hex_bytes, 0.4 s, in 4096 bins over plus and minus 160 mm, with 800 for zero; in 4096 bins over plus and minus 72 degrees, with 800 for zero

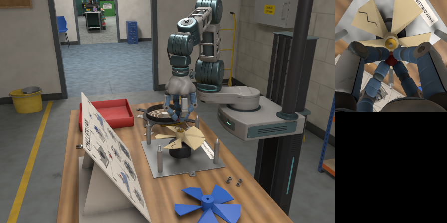R 42 431 1000, 0 100 0, 25 0 -97, 15, tips 0 -18 156, 17 0 157, 0 17 157, -17 0 156. Base. Camera 597, 0 38 92, 100 1 0

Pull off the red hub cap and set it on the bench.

5ECBC2756800800800FFF8008347CB7BD7F37A88007B57A78438007B5800800800
